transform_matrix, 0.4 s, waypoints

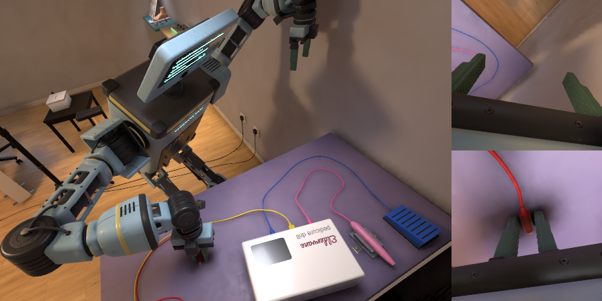R 453 -337 15, 10 -14 -98, 82 58 0, 23. L 477 328 338, 0 0 -100, 0 100 0, 110. Base. Camera 728 -449 681, -47 54 -69, 82 55 -13
right matrix: -0.566 0.818 0.104 0.453 0.805 0.575 -0.144 -0.337 -0.178 0.002 -0.984 0.015; gripper: 0.023
left matrix: -1.000 -0.001 0.001 0.477 -0.001 1.000 0.000 0.328 -0.001 0.000 -1.000 0.338; gripper: 0.110
base: 0.000 0.000 0.000

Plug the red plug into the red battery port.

right matrix: -0.567 0.817 0.104 0.454 0.804 0.576 -0.144 -0.336 -0.177 0.002 -0.984 0.022; gripper: 0.000
